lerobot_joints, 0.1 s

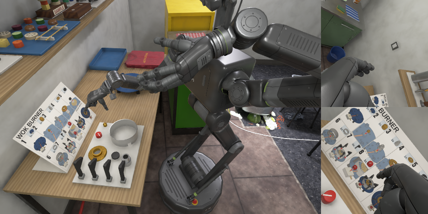R joints 25 20 -13 107 4 -85 22, 535 -267 172, 14 -11 -98, 98 -15 16, 72, tips 15 -12 123, 15 106 124, 6 44 75, -10 41 66, -21 39 60. L joints 17 124 31 124 -80 50 -29, 380 217 684, 68 -72 -16, -63 -68 37, 96, tips 15 12 123, 21 -106 124, 4 -106 125, -13 -107 122, -28 -104 102. Torso joints 380. Base. Camera 527 593 901, -30 -67 -68, -91 42 -1
{"right_j1.pos": 25.3, "right_j2.pos": 20.3, "right_j3.pos": -13.2, "right_j4.pos": 106.6, "right_j5.pos": 4.3, "right_j6.pos": -84.9, "right_j7.pos": 22.1, "right_grip.pos": 75, "right_thumb_x.pos": 15.1, "right_thumb_y.pos": -12.3, "right_thumb_z.pos": 123.0, "right_index_x.pos": 15.4, "right_index_y.pos": 105.5, "right_index_z.pos": 123.8, "right_middle_x.pos": 5.9, "right_middle_y.pos": 43.8, "right_middle_z.pos": 74.7, "right_ring_x.pos": -9.7, "right_ring_y.pos": 40.5, "right_ring_z.pos": 66.5, "right_little_x.pos": -21.5, "right_little_y.pos": 38.9, "right_little_z.pos": 59.5, "left_j1.pos": 17.0, "left_j2.pos": 124.5, "left_j3.pos": 31.4, "left_j4.pos": 124.3, "left_j5.pos": -79.6, "left_j6.pos": 49.9, "left_j7.pos": -28.6, "left_grip.pos": 100, "left_thumb_x.pos": 15.0, "left_thumb_y.pos": 12.0, "left_thumb_z.pos": 123.1, "left_index_x.pos": 21.1, "left_index_y.pos": -105.6, "left_index_z.pos": 124.2, "left_middle_x.pos": 3.9, "left_middle_y.pos": -106.2, "left_middle_z.pos": 125.3, "left_ring_x.pos": -12.6, "left_ring_y.pos": -106.9, "left_ring_z.pos": 121.5, "left_little_x.pos": -28.1, "left_little_y.pos": -104.4, "left_little_z.pos": 102.2, "t1.pos": 379.7, "forward.pos": 0.0, "left.pos": 0.0, "turn_left.pos": 0.0}

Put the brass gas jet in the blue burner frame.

{"right_j1.pos": 23.7, "right_j2.pos": 20.6, "right_j3.pos": -10.9, "right_j4.pos": 105.2, "right_j5.pos": 7.9, "right_j6.pos": -89.0, "right_j7.pos": 25.8, "right_grip.pos": 74, "right_thumb_x.pos": 14.9, "right_thumb_y.pos": -12.0, "right_thumb_z.pos": 123.1, "right_index_x.pos": 15.7, "right_index_y.pos": 105.6, "right_index_z.pos": 124.2, "right_middle_x.pos": 5.8, "right_middle_y.pos": 43.0, "right_middle_z.pos": 75.2, "right_ring_x.pos": -9.7, "right_ring_y.pos": 40.6, "right_ring_z.pos": 66.5, "right_little_x.pos": -20.6, "right_little_y.pos": 39.1, "right_little_z.pos": 59.2, "left_j1.pos": 17.0, "left_j2.pos": 124.5, "left_j3.pos": 31.4, "left_j4.pos": 124.4, "left_j5.pos": -79.7, "left_j6.pos": 49.9, "left_j7.pos": -28.5, "left_grip.pos": 100, "left_thumb_x.pos": 15.0, "left_thumb_y.pos": 11.9, "left_thumb_z.pos": 123.1, "left_index_x.pos": 21.1, "left_index_y.pos": -105.6, "left_index_z.pos": 124.2, "left_middle_x.pos": 3.9, "left_middle_y.pos": -106.2, "left_middle_z.pos": 125.3, "left_ring_x.pos": -12.6, "left_ring_y.pos": -106.9, "left_ring_z.pos": 121.5, "left_little_x.pos": -28.1, "left_little_y.pos": -104.4, "left_little_z.pos": 102.2, "t1.pos": 380.4, "forward.pos": 0.2, "left.pos": 0.0, "turn_left.pos": 0.0}
